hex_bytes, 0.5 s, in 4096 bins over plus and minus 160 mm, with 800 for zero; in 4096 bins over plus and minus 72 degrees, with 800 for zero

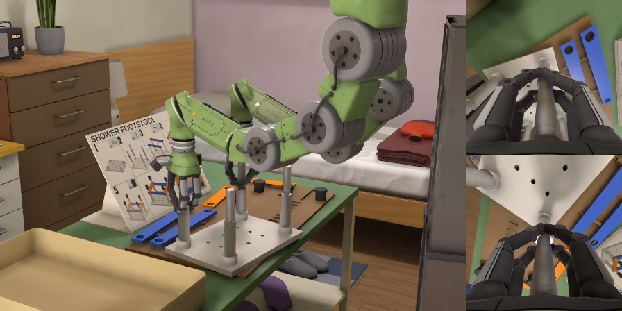R 28 608 1764, 0 100 0, -100 0 -1, 0, tips 20 -5 144, 18 4 145, -18 7 145, -18 -3 145. L -121 606 1572, 0 100 0, -54 -1 84, 0, tips 20 0 144, 18 -8 146, -18 -1 143, -18 8 145. Base. Camera 741, 0 29 96, 100 -1 0

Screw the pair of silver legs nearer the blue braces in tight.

8017FD819800800800FFF8017F080A8008108078008008008008008008047FF8157F87FD87FFFF80180780E8008008008007F0812800800800800800800
